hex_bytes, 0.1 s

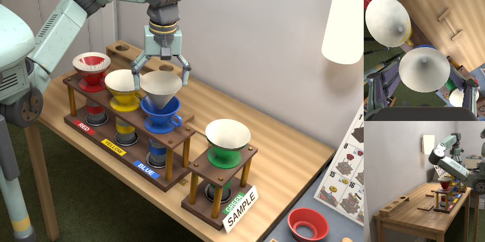R -18 611 914, 0 100 0, 99 0 13, 106. Base. Camera 906, 4 62 78, 100 -6 0

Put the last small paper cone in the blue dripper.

804809858800800800232800800800
